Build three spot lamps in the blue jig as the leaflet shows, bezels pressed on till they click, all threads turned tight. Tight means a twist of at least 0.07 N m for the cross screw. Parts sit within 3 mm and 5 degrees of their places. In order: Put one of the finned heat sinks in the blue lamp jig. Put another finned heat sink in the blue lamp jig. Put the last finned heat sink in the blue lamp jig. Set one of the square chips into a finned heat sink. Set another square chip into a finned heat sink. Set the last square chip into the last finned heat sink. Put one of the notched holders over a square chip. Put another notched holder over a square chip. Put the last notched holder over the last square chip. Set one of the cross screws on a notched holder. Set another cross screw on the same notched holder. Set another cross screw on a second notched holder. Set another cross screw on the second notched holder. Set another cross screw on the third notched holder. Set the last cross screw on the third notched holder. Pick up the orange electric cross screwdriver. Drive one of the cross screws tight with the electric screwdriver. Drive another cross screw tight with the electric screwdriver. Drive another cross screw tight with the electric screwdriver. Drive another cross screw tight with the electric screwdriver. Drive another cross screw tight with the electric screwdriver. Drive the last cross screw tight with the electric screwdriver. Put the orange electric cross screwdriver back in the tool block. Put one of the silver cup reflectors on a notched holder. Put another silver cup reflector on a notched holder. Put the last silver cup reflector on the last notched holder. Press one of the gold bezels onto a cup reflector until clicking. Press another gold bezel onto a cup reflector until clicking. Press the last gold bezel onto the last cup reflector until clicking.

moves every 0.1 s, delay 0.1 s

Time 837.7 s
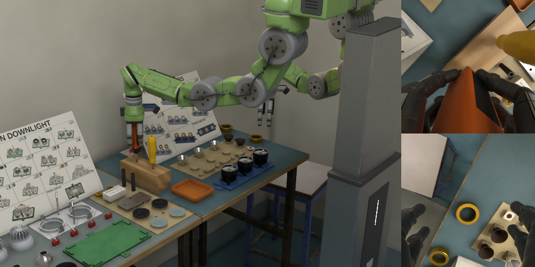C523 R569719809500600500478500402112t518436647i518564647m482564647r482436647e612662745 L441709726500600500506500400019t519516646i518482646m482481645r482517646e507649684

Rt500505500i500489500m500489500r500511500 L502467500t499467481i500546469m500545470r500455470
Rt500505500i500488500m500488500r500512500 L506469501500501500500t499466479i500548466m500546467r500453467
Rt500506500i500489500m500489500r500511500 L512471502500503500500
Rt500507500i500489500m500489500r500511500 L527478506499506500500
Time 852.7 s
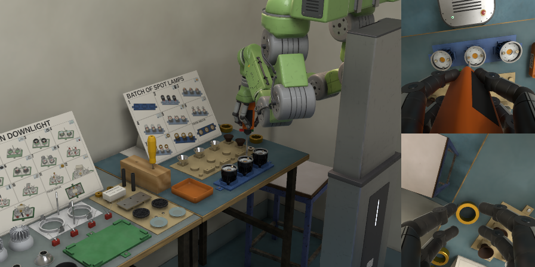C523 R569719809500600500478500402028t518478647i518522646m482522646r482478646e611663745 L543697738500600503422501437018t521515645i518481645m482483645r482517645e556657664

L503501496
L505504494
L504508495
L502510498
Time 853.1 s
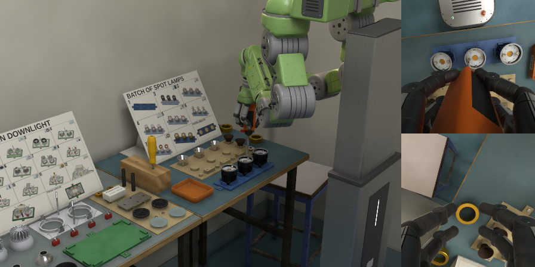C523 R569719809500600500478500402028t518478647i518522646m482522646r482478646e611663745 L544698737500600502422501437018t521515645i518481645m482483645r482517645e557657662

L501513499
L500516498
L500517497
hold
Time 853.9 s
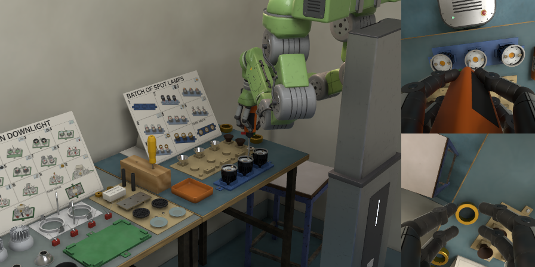C523 R569719809500600500478500402028t518478647i518522646m482522646r482478646e611663745 L545700737499600503422501437018t521515644i518481645m482483645r482517645e557658663

hold
hold
L500511497
hold
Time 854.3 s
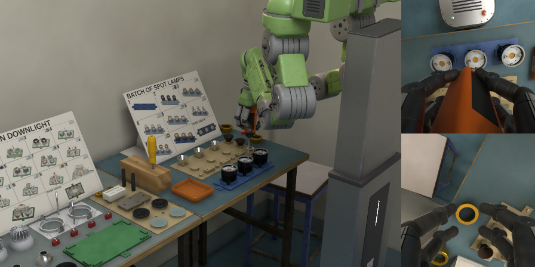C523 R569719809500600500478500402028t518478647i518522646m482522646r482478646e611663745 L545700737499600503422501437018t521515644i518481645m482483645r482517645e557658662

hold
hold
L500511498
hold
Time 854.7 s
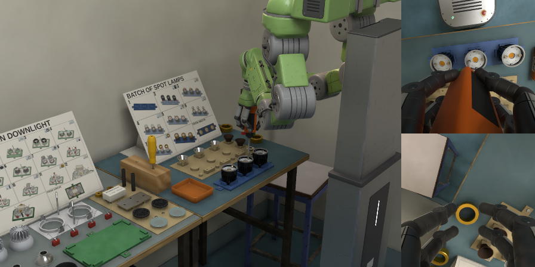C523 R569719809500600500478500402028t518478647i518522646m482522646r482478646e611663745 L545700737499600503422501437018t521515644i518481645m482483645r482517645e557658662

L500511497
hold
L500512498
hold
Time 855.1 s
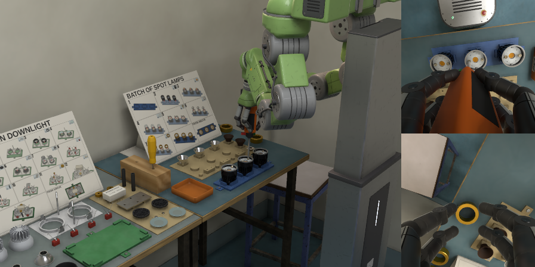C523 R569719809500600500478500402028t518478647i518522646m482522646r482478646e611663745 L545700737499600503422501437018t521515644i518481645m482483645r482517645e557659662

hold
hold
hold
hold
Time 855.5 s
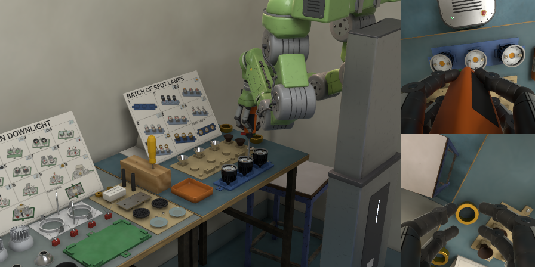C523 R569719809500600500478500402028t518478647i518522646m482522646r482478646e611663745 L545700737499600503422501437018t521515644i518481645m482483645r482517645e557659662

L500511497
hold
L500511498
hold
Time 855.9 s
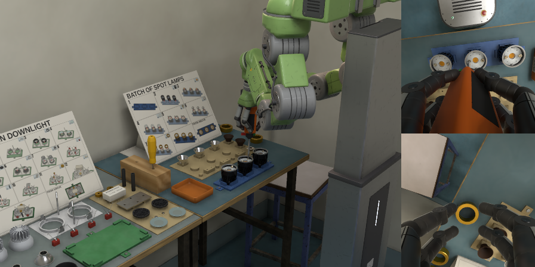C523 R569719809500600500478500402028t518478647i518522646m482522646r482478646e611663745 L545700737499600503422501437018t521515644i518481645m482483645r482517645e557659662

L500512497
hold
hold
hold
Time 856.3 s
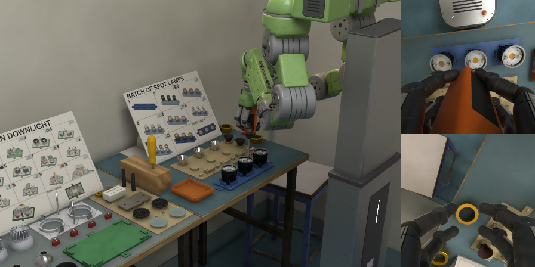C523 R569719809500600500478500402028t518478647i518522646m482522646r482478646e611663745 L545700737500600503423501437018t521515644i518481645m482483645r482517645e557659662

hold
L500510498500494500500
L500507498500487500500
L500505498499484500500
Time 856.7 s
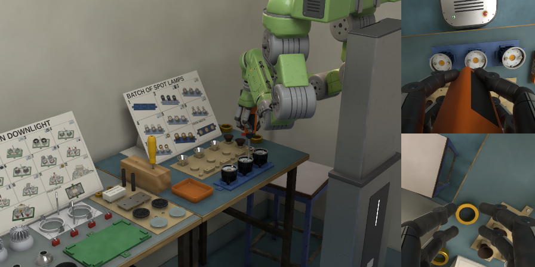C523 R569719809500600500478500402028t518478647i518522646m482522646r482478646e611663745 L545700737499600503427502432017t522515644i518481645m482484645r482517645e557658662

L500503498500485500500
L500501498500490500500
L500499498
L500496498
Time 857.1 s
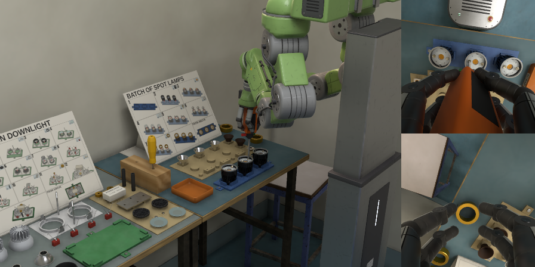C523 R569719809500600500478500402028t518478647i518522646m482522646r482478646e611663745 L545700737499600502443501418018t521515644i518481645m482483645r482517645e557657662

L500492498500501500500
L497488496501505500500
L493487492500509500500
L488492489500514500500
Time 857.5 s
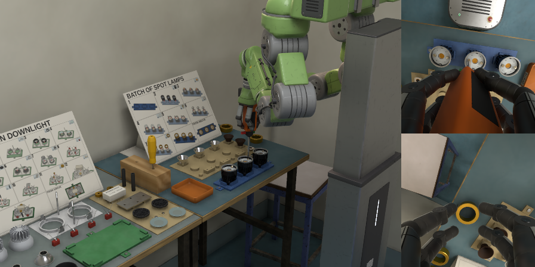C523 R569719809500600500478500402028t518478647i518522646m482522646r482478646e611663745 L544698736499600503440502420018t521515644i518481645m482483645r482517645e557656661

L486498488500517500500
L489502489500514501500
L494501493500509501500
L498500497
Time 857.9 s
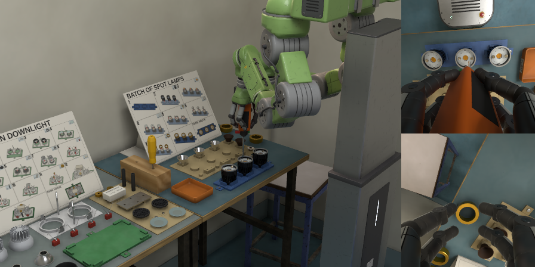C523 R569719809500600500478500402028t518478647i518522646m482522646r482478646e611663745 L538696732500600503425502434018t521515644i518481645m482483645r482517645e557656659

hold
L500499499
L500499499500500500500
hold
L502502497
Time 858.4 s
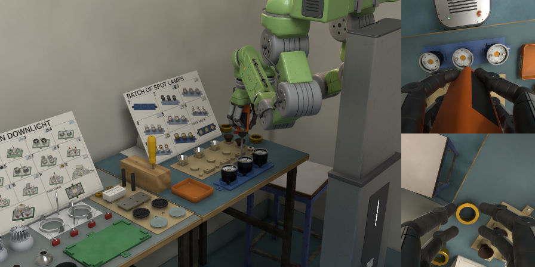C523 R569719809500600500478500402028t518478647i518522646m482522646r482478646e611663745 L538697731500600503422501437018t521515644i518481645m482483645r482517645e557657658

L504505494
L503508495
L501510497
L500511499
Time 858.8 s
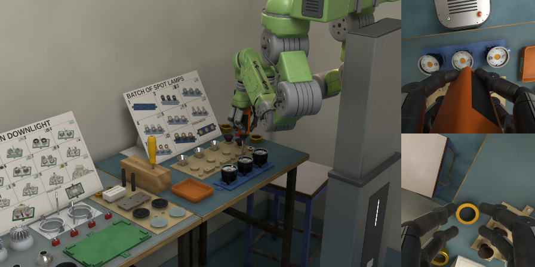C523 R569719809500600500478500402028t518478647i518522646m482522646r482478646e611663745 L538699730500600503422501437018t521515644i518481645m482483645r482517645e557658657

L500514498500500500500
L500516498
hold
hold
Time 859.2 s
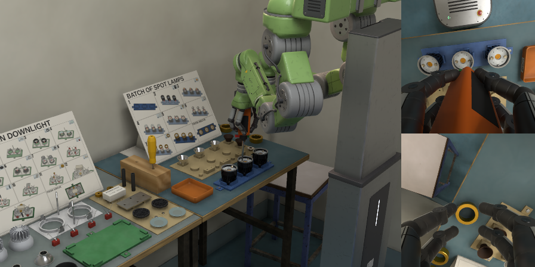C523 R569718808500600500478500402028t518478647i518522646m482522646r482478646e611663745 L539699730499600504422502437018t521515644i518481645m482483645r482517645e557659657

L500514498
L500513498
L500512498
L500511498
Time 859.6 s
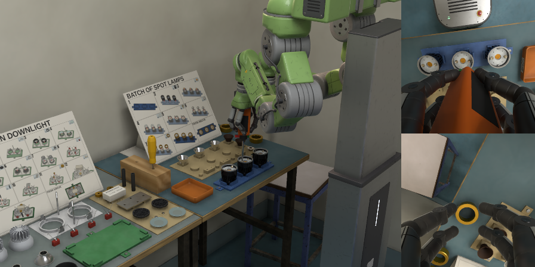C523 R569719809500600500478500402028t518478647i518522646m482522646r482478646e611663745 L538700730499600503422502437018t521515644i518481645m482483645r482517645e557659657

hold
hold
hold
hold
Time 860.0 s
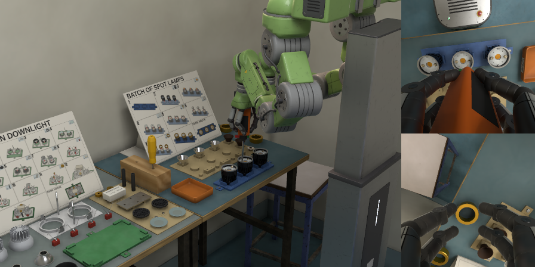C523 R569719809500600500478500402028t518478647i518522646m482522646r482478646e611663745 L538700730500600503422502437018t521515644i518481645m482483645r482517645e557659657

L500511498
hold
L500511498
hold
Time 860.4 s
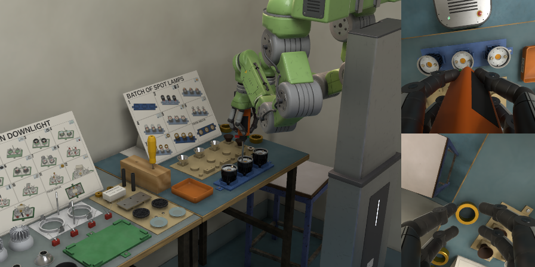C523 R569719809500600500478500402028t518478647i518522646m482522646r482478646e611663745 L538700730500600503422502437018t521515644i518481645m482483645r482517645e557659657

L500511498
hold
L501511498
hold
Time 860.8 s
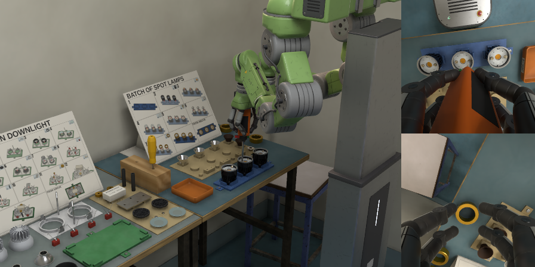C523 R569719809500600500478500402028t518478647i518522646m482522646r482478646e611663745 L538700730500600503422502437018t521515644i518481645m482483645r482517645e557659657

L500511498
hold
L500512498
hold
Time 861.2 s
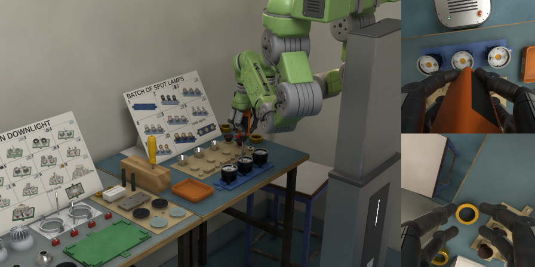C523 R569719809500600500478500402028t518478647i518522646m482522646r482478646e611663745 L538700730499600503422502437018t521515644i518481645m482483645r482517645e557659657

hold
hold
hold
hold
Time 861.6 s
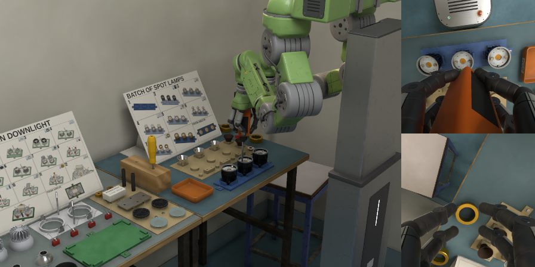C523 R569719809500600500478500402028t518478647i518522646m482522646r482478646e611663745 L538700730499600503423502437018t521515644i518481645m482483645r482517645e557659657

hold
L501512499
hold
hold
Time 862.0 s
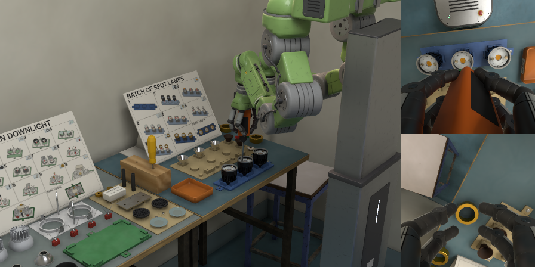C523 R569718809500600500478500402028t518478647i518522646m482522646r482478646e611663745 L538700730499600504424502435017t522515644i518481645m482484645r482517645e557659657

L500510498499495500500
L500508498499487500500
L500506498500484500500
L501504498500485500500
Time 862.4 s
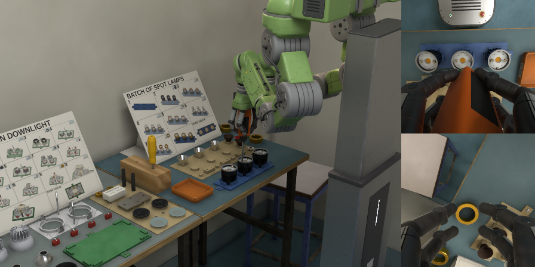C523 R569719809500600500478500402028t518478647i518522646m482522646r482478646e611663745 L538700730499600503431502427017t522515644i518481645m482484645r482517645e557658657

L501502498500491500500
L500499498500497500500
L500495499
L499490498500501500500
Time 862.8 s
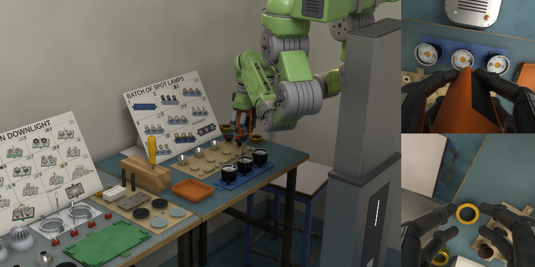C523 R569719809500600500478500402028t518478647i518522646m482522646r482478646e611663745 L538700730499600503443502418018t521515644i518481645m482483645r482517645e557657656

L493485491500506500500
L485484483500512500500
L478490478500517500500
L476499476500518500500
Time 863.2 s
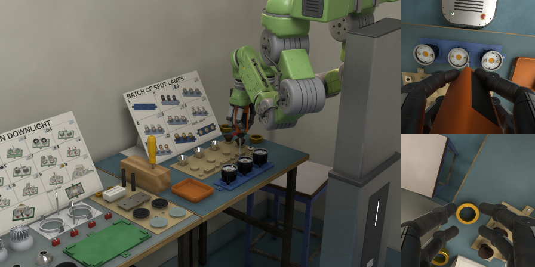C523 R569719809500600500478500402028t518478647i518522646m482522646r482478646e611663745 L535695727499600503435502424018t521515644i518481645m482483645r482517645e558655654

L484504483500512500500
L493506493499505501500
hold
L501500499
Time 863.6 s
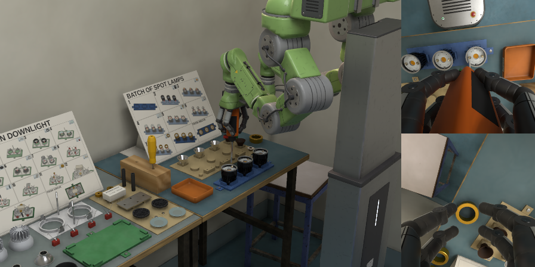C523 R569719809500600500478500402028t518478647i518522646m482522646r482478646e611663745 L527696720500600503423502437018t521515644i518481645m482483645r482517645e559657652

L501499499500500500500
hold
L501499498
L503502496
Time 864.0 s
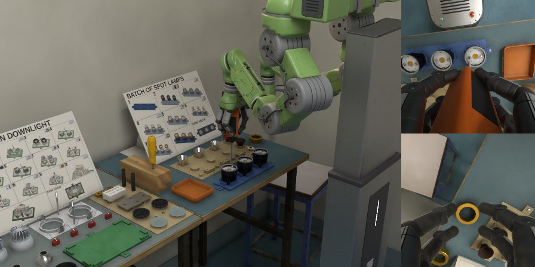C523 R569719809500600500478500402028t518478647i518522646m482522646r482478646e611663745 L527697720500600503422501437018t521515644i518481645m482483645r482517645e559657652

L505505494
L504508495
L502509498
L501511499
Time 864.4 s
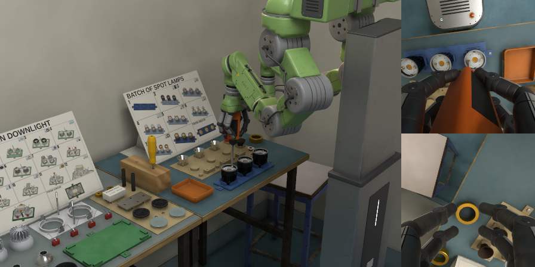C523 R569719809500600500478500402028t518478647i518522646m482522646r482478646e611663745 L528699719500600503422502437018t521515644i518481645m482483645r482517645e559659650

L501514498500500500500
L500516498
hold
L500514498
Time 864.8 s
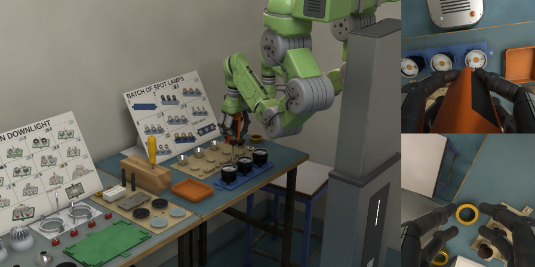C523 R569718808500600500478500402028t518478647i518522646m482522646r482478646e611663745 L529699719499600504422502437018t521515644i518481645m482483645r482517645e559659650

L500513498
L500512498
L500511498
L500510498
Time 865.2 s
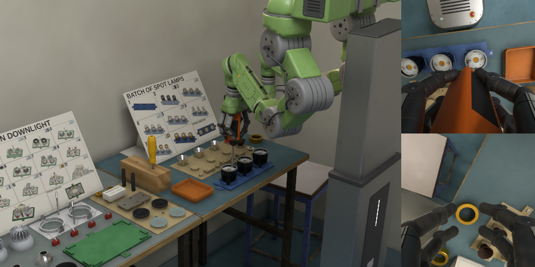C523 R569719809500600500478500402028t518478647i518522646m482522646r482478646e611663745 L529700719499600503422502437018t521515644i518481645m482483645r482517645e559659650

hold
hold
hold
L501510498
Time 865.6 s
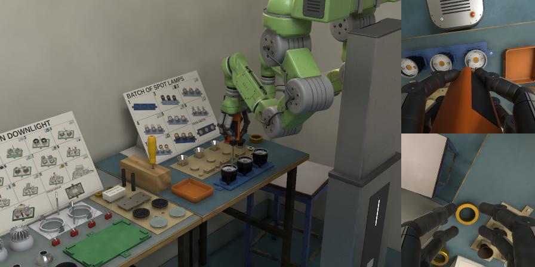C523 R569719809500600500478500402028t518478647i518522646m482522646r482478646e611663745 L529700719500600503422502437018t521515644i518481645m482483645r482517645e559659650

hold
L500510498
hold
L500511498
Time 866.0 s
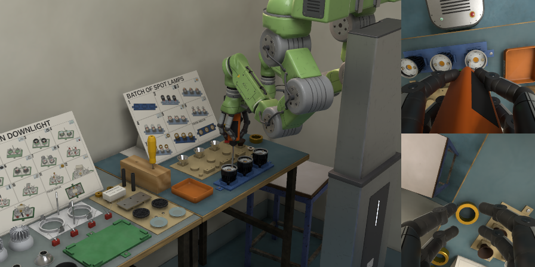C523 R569719809500600500478500402028t518478647i518522646m482522646r482478646e611663745 L529700719499600503422502437018t521515644i518481645m482483645r482517645e559659650

hold
hold
hold
hold
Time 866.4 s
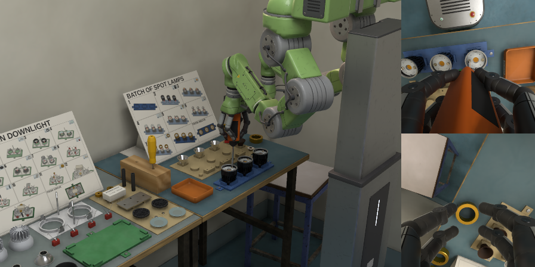C523 R569719809500600500478500402028t518478647i518522646m482522646r482478646e611663745 L529700719500600503422502437018t521515644i518481645m482483645r482517645e559659650

L501511498
hold
hold
L500511498
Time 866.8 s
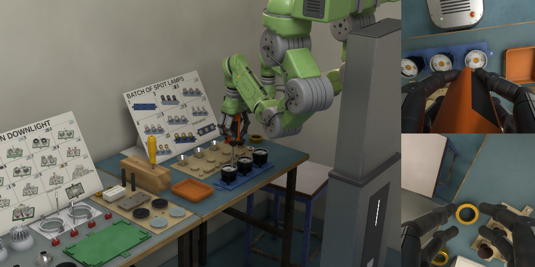C523 R569719809500600500478500402028t518478647i518522646m482522646r482478646e611663745 L529700719499600503422502437018t521515644i518481645m482483645r482517645e559660650

hold
hold
L500511498
hold
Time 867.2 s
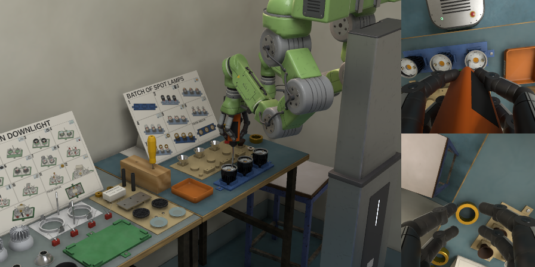C523 R569719809500600500478500402028t518478647i518522646m482522646r482478646e611663745 L529700719500600504423502437018t521515644i518481645m482483645r482517645e559660650

hold
L501512497
hold
hold
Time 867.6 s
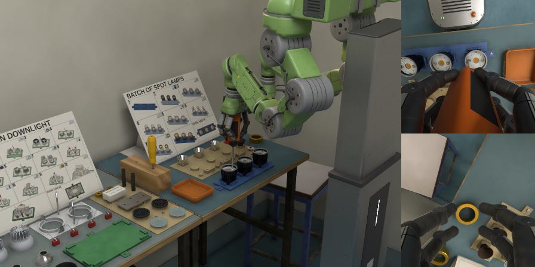C523 R569719809500600500478500402028t518478647i518522646m482522646r482478646e611663745 L529700719500600504424502435017t522514644i518481645m482484645r482517645e559660650

L501510498499495500500
L501507498499487500500
L500505498500485500500
L500503498500485500500
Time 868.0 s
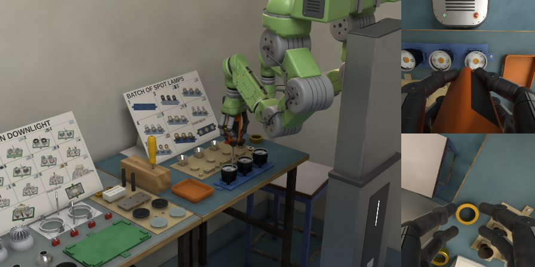C523 R569719809500600500478500402028t518478647i518522646m482522646r482478646e611663745 L529700719499600503434502425017t522515644i518481645m482484645r482517645e559659650

L501501498500490500500
L501499498
L501496498
L500492498500501500500
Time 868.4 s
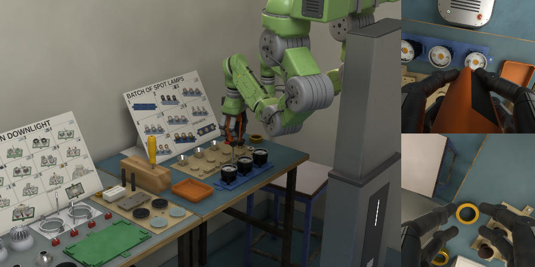C523 R569719809500600500478500402028t518478647i518522646m482522646r482478646e611663745 L528700719499600503443502418018t521515644i518481645m482483645r482517645e560658649

L497488496500505500500
L493487493500510500500
L489493490500514500500
L485498489500517500500
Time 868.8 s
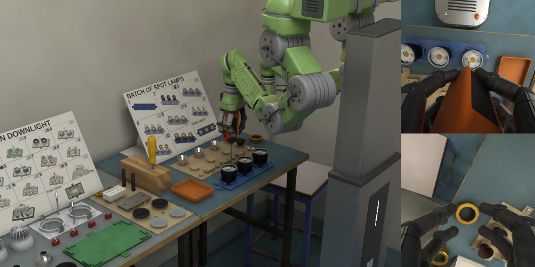C523 R569719809500600500478500402028t518478647i518522646m482522646r482478646e611663745 L526696717500600503435502424017t521515644i518481645m482483645r482517645e560656649

L488501491500514500500
L493501494500508501500
L498500496500504501500
hold
